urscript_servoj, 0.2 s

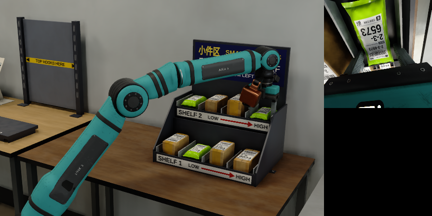R joints 30 34 50 0 96 141, 854 -449 206, 0 0 -100, 16 -99 0, 75. Camera -677 -1233 734, 73 62 -29, 65 -76 0
servoj([0.5153, 0.5878, 0.8713, 0.0021, 1.6772, 2.4653])
rq_move(82)

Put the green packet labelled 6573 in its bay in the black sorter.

servoj([0.5148, 0.6051, 0.7928, 0.0020, 1.7378, 2.4658])
